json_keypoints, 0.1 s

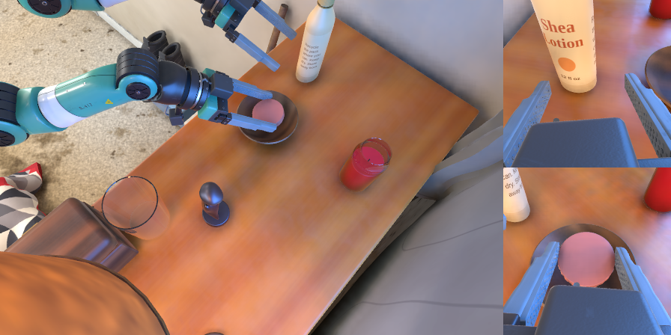R 313 199 51, 56 63 -53, 74 -67 0, 59. L 242 323 65, 84 27 -46, 31 -95 0, 80. Base. Camera 522 -81 600, -25 29 -92, 73 68 1
{"right": {"points": [245.6, 122.9, 114.9, 283.9, 225.0, 51.1, 342.9, 172.0, 50.8]}, "left": {"points": [140.2, 290.3, 120.2, 256.8, 275.1, 64.8, 226.2, 370.3, 64.5]}, "base": [0.0, 0.0, 0.000]}

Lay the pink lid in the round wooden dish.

{"right": {"points": [244.7, 123.0, 98.0, 285.2, 223.1, 34.1, 339.6, 174.1, 33.8]}}
